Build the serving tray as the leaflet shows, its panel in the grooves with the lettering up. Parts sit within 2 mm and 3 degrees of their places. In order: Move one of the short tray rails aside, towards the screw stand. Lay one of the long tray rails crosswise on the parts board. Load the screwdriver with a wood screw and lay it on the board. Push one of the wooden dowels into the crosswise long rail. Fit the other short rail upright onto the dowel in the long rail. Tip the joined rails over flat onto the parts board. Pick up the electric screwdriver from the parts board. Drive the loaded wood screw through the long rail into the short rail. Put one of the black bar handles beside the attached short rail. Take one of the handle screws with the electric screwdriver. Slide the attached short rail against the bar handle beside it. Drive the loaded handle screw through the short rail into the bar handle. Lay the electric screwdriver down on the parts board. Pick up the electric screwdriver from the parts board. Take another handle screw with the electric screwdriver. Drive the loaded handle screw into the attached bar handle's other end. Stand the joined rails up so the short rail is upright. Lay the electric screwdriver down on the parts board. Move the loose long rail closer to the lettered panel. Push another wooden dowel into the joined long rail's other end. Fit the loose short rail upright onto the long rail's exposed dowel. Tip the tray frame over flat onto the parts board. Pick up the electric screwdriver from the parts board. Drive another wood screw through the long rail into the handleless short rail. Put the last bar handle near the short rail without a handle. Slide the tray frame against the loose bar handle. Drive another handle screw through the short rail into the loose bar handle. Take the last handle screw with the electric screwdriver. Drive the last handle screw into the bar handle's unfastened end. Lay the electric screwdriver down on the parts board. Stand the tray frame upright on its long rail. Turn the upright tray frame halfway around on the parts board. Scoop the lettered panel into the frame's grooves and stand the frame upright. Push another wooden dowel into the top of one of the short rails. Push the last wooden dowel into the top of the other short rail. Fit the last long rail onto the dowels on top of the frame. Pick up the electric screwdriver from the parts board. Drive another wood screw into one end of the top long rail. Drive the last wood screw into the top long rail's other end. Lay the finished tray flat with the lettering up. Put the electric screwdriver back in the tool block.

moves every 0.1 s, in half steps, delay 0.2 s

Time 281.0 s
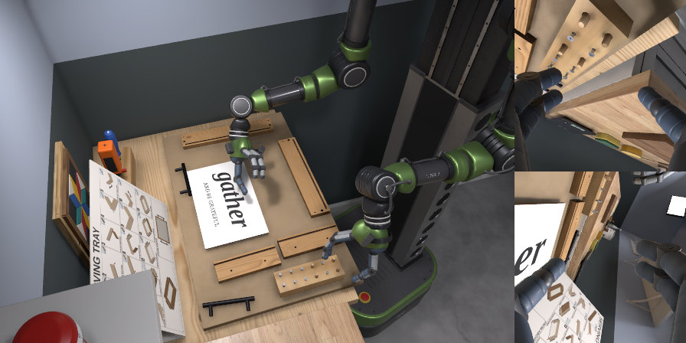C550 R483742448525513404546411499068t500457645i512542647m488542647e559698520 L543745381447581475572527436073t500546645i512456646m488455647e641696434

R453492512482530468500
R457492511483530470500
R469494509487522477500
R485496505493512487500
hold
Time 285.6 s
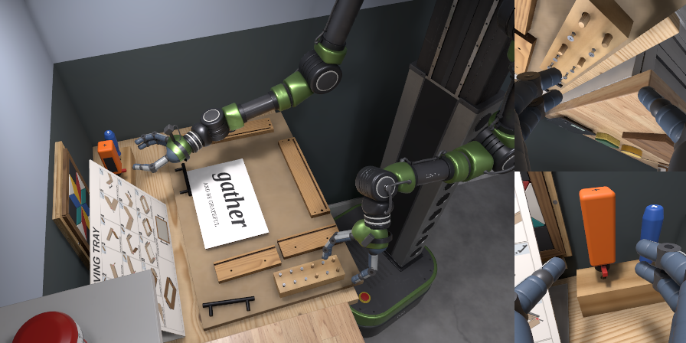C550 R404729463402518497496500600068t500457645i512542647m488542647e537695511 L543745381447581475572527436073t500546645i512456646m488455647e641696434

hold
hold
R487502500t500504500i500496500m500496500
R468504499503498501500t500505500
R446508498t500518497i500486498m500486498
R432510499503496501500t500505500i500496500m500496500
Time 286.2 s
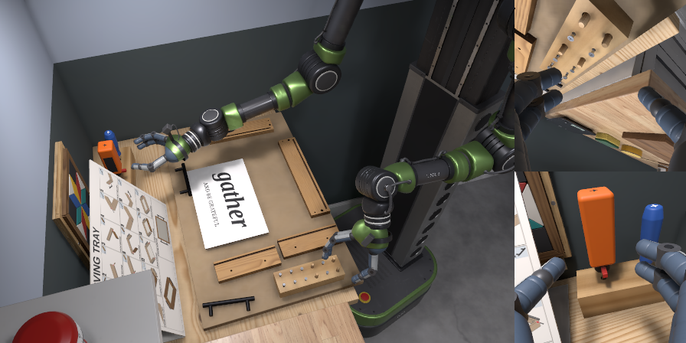C550 R403729463402518497497500600065t500458646i512541647m488540647e534694511 L543745381447581475572527436073t500546645i512456646m488455647e641696434

R432512499t500499500i500500501m500500501
R436510499i500504501m500505501
R451508499m500503500
R461504499
R477502500
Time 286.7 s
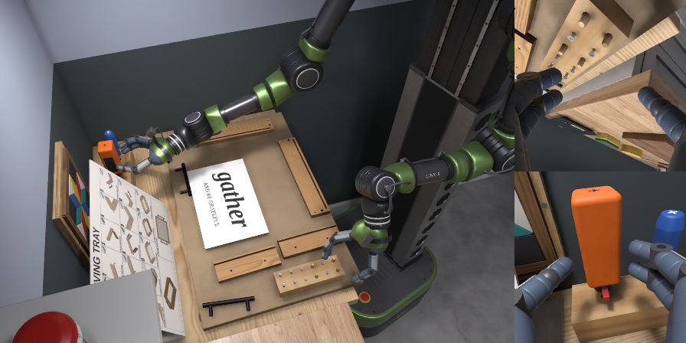C550 R389731462402517495495498600056t500463645i512536647m488537647e519687507 L543745381447581475572527436073t500546645i512456646m488455647e641696434

hold
hold
hold
hold
hold
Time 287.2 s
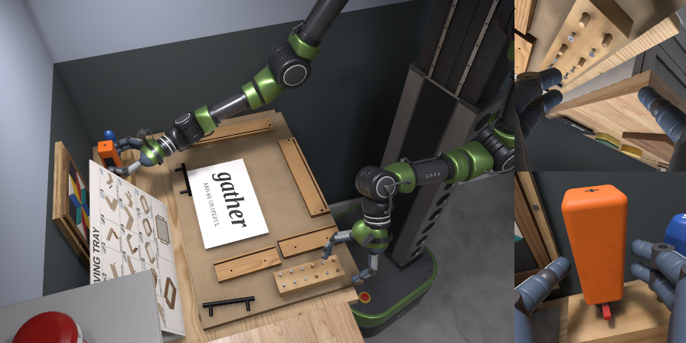C550 R386732462402517495495498600057t500463645i512537647m488537646e514684506 L543745381447581475572527436073t500546645i512456646m488455647e642696434

hold
R504496499
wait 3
Rt500504500i500496499m500496500
Rt500512500i500488499m500488500
Ri500488500
Rt500511500i500489500m500488500
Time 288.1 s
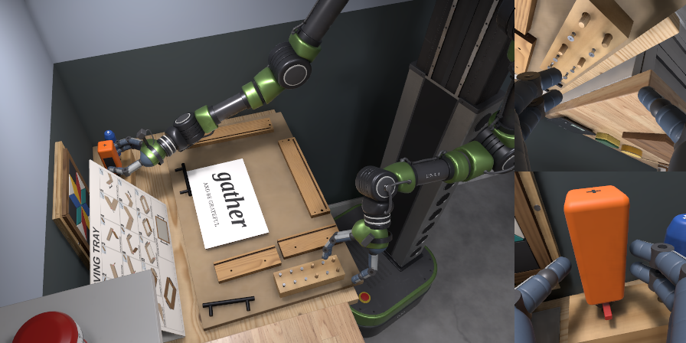C550 R386732462402517495495498600045t500469645i512530646m488531647e514684506 L543745381447581475572527436073t500546645i512456646m488455647e642696434

Rt500507498i500495499m500495499
Rt500522492i500484495m500484495
Rt500535483i500474490m500474490
Rt500536481i500471488m500471488
Rt500537481i500469488m500469488
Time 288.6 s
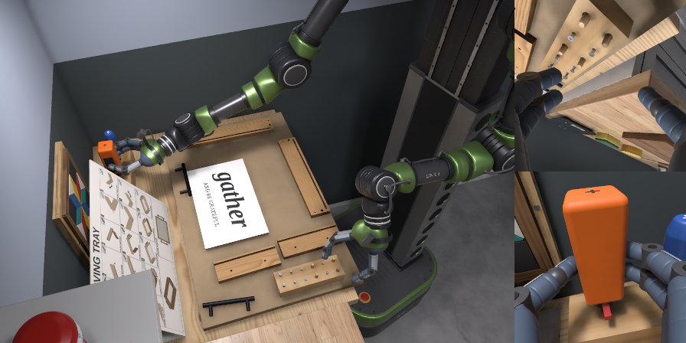C550 R386732462402517495495498600036t500474645i512527646m488527646e514684506 L543745381447581475572527436073t500546645i512456646m488455647e642696434

R503496501t500536482
Ri500468487m500468487
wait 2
R502476499 L504486488501500502500
R502456499 L507472472
R502436499 L510456450502498506500
R504428501 L512450432504496505500
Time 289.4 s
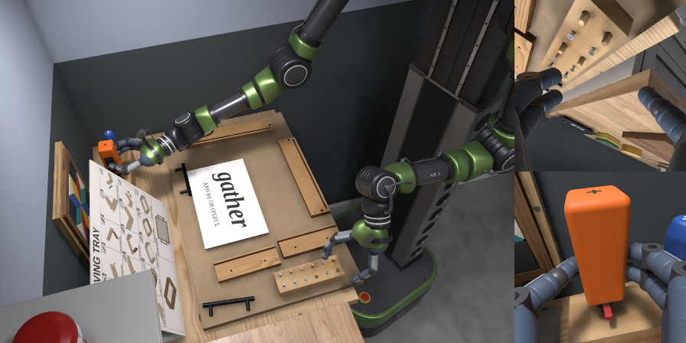C550 R385728462402517495495498600035t500475644i512527646m488527646e516685506 L543743379447581475572527436073t500546645i512456646m488455647e641696435

R504420501 L514452421505494507500
R510418499500498500500 L515462418505494507500
R533422486500492500500 L515476429503496508500
R563434473500486500500 L512486445
R594450460500478500500 L509494467
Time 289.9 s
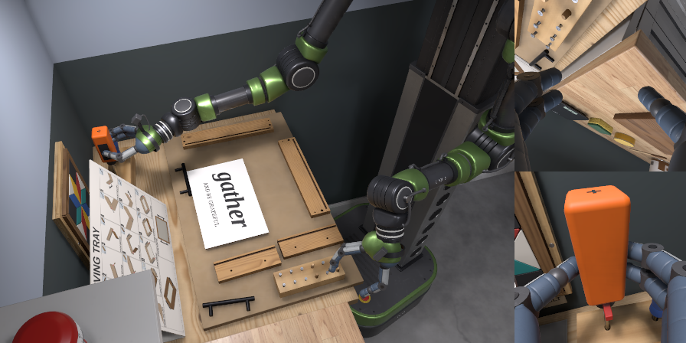C550 R387715461402518494493498600035t500475644i512527646m488527646e522689508 L545735365444579476572533439073t500546645i512456646m488455647e635697437

R614464451501474502500
R624476447501470502500
R627482444499470503500
R625486445498470501500
R626486442498470501500
